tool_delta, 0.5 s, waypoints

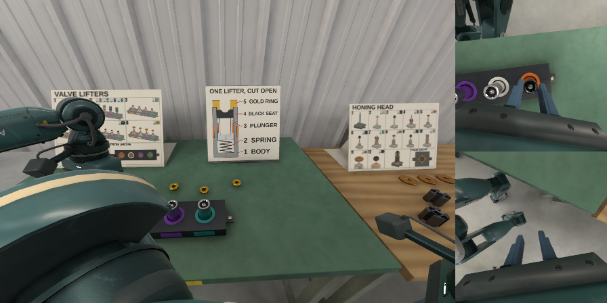R 248 319 38, 0 100 1, 78 0 62, 30. L -299 300 233, -8 96 -25, -96 0 29, 30. Base. Head 42 33. Camera 385, 0 55 84, 100 0 0

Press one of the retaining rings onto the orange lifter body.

R500500500500499500500 L477524487500500499500 B500500500
